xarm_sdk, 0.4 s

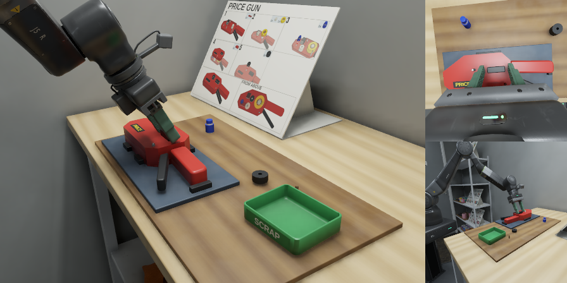R 641 295 74, 42 -17 -89, -37 -93 0, 52. Camera 177 -204 347, 70 58 -41, 62 -78 -5
arm.set_servo_cartesian([640.6, 295.1, 73.8, 179.8, -26.8, -21.4])
arm.set_gripper_position(403)

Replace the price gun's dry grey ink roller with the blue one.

arm.set_servo_cartesian([641.3, 294.8, 74.2, 179.9, -26.8, -21.4])
arm.set_gripper_position(94)
